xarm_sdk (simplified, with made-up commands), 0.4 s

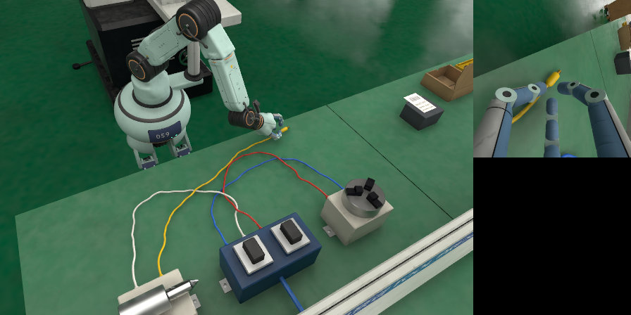R 320 392 41, -13 77 -63, 80 45 39, 19, tips 0 -18 146, 15 9 147, -15 9 147. Base. Camera 1093 -252 951, -58 34 -74, 48 88 3
arm.set_servo_cartesian([319.5, 392.1, 41.1, 148.0, -42.1, 142.3])
arm.set_gripper_position(116)
arm.move_thumb(0.0, -17.9, 146.3)
arm.move_index(15.3, 8.7, 146.7)
arm.move_middle(-15.4, 8.5, 146.7)
base.move(0.0, 0.0, 0.0)

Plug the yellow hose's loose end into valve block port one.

arm.set_servo_cartesian([316.8, 411.6, 25.2, 147.1, -43.0, 142.9])
arm.set_gripper_position(119)
arm.move_thumb(0.0, -17.4, 146.5)
arm.move_index(15.0, 8.2, 146.5)
arm.move_middle(-15.9, 8.6, 146.6)
base.move(0.2, 0.0, 0.0)
